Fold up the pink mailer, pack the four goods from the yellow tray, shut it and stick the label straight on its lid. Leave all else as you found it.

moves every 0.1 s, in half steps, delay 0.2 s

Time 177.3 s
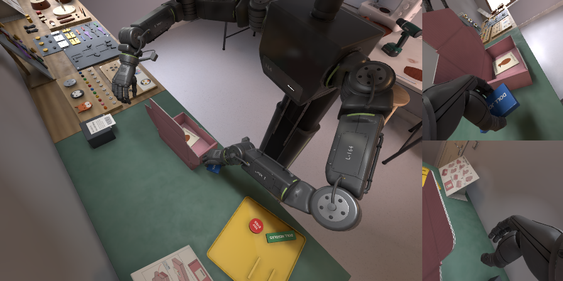C556 R433641389495599483474483405031t512517605i518561605m504560605r490561602l477563591e482599479 L511689356507600507592497461048t512490604i518430605m504429605r490429602l477434592e573620288

L414490598496502506500e401520581
L412494598e404516589
L412498596494500506500e410512594
L412500596494498506500e417512604
L414500598494498506500e423508609
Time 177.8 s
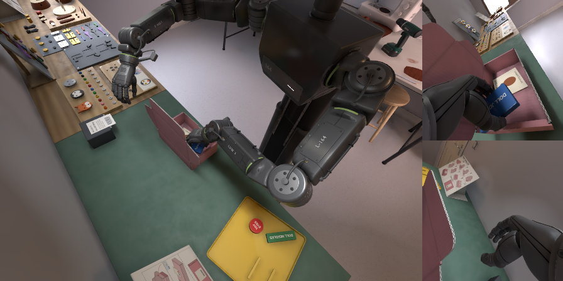C556 R433641389495598483474483405031t512517605i518561605m504560605r490561602l477563591e482599479 L492688377504600505591498459048t512490604i518430605m504429605r490429602l477434592e553625305

L414500598494496506500
L429498581494496506500t502488499
L457498549
hold
hold
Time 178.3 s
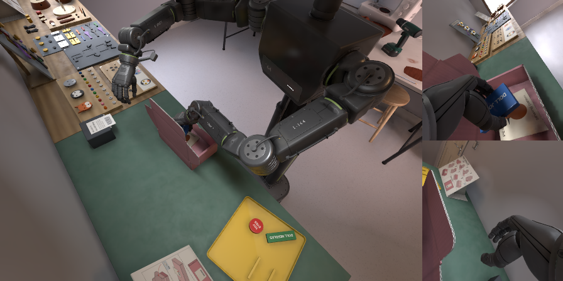C556 R433641390496598483474483405031t512517605i518561605m504560605r490561602l477563591e482599479 L475688395501600500592499461048t513490604i518430605m504429605r490429602l477434592e540626325

hold
hold
Lt499489499
hold
hold
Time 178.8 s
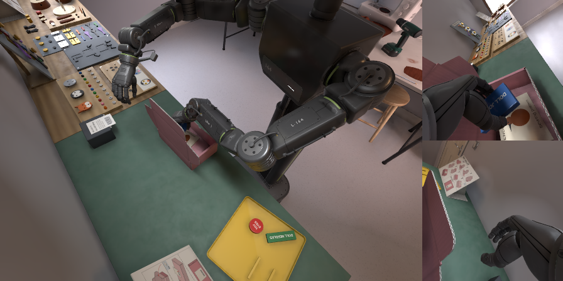C556 R433641389496598483474483405031t512517605i518561605m504560605r490561602l477563591e482599479 L475688395500600500592500462048t514490605i518430605m504429605r490429602l477434592e540626326

L504500498
hold
hold
hold
L502526502500498500500
L500554504e518544531
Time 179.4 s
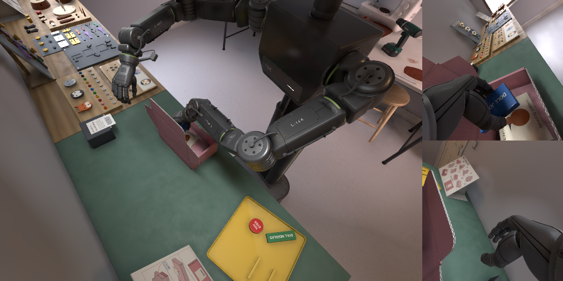C556 R433641389496598483474483405031t512517605i518561605m504560605r490561602l477563591e482599479 L475688395500600500592500462048t513490604i518430605m504429605r490429602l477434592e540626326

L500574506500498500500e531564542
L502578504e539570545
L504572500e537560542
L504562498e527544536
L504546498
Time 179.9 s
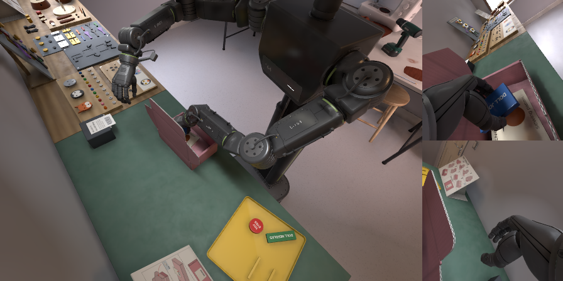C556 R433641389496598483474483405031t512517605i518561605m504560605r490561602l477563591e482598479 L474700396500600500593500462048t513490604i518430605m504429605r490429602l477434592e545637333

L504534500
L504526500
L502522500
L504516500
hold
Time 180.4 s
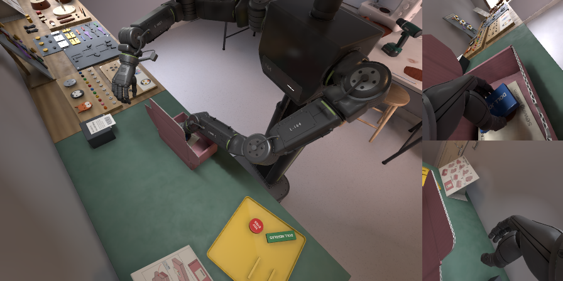C556 R433641389496598483474483405031t512517605i518561605m504560605r490561602l477563591e482599479 L475709396500600500593500463048t513490604i518430605m504429605r490429602l477434592e548641337

hold
hold
Lt500494500i500504500m500502500
Lt501500500i500501500m500501500r500501500
Lt500501500i500499500m500499500r500499500l500499500
Lt500501500i500498500m500498500r500498500l500498500
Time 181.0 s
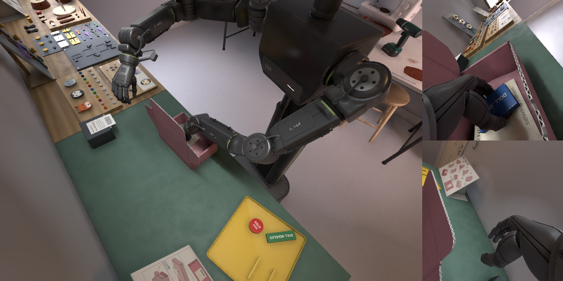C556 R433641389496598483474483405031t512517605i518561605m504560605r490561602l477563591e482599479 L475711396500600500593500463049t513491605i518430605m503429605r490429602l477434592e548641338

Lt500502500i500497500m500497500r500497500l500497500
Lt500503500i500497500m500496500r500496500l500496500
Lt500509500i500494500m500491500r500493500l500489499
Lt500509500m500491500r500495500l500489498
Lm500492500
Lt500501500m500495500
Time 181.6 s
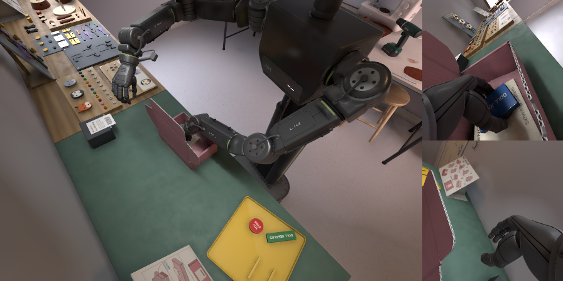C556 R433641389496598483474483405031t512517605i518561605m504560605r490561602l477563591e482599479 L475711396500600500593500463061t513497605i518424605m503423605r490422602l477425591e548641338

L502492500t500499500
L502478500t500498500
L502458500m500503500
L502438498m500505500
L502414498
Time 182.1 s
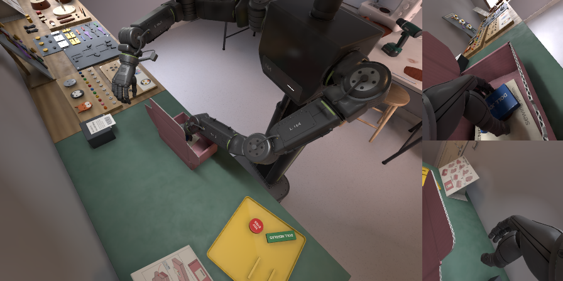C556 R433641389496598483474483405031t512517605i518561605m504560605r490561602l477563591e482599479 L475709396500600500593500463068t513500605i518422605m503416605r490421602l477422590e548641337

L502388498m500503500e479462461
L519394485e490466445
L549428459502502500500e517480423
L577466431506502498500
L594490409508502497500
